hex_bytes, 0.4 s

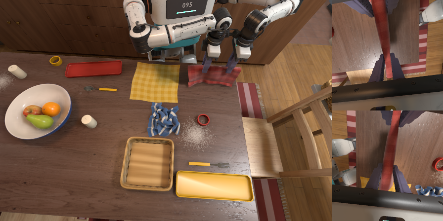R 210 623 543, 0 100 0, -6 0 -100, 32. L 333 623 536, 0 100 0, 6 0 100, 18. Base. Camera 754, 2 90 43, 100 -2 0

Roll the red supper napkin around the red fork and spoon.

80281980F800800800C4D7FA7E8810800800800E16800800800
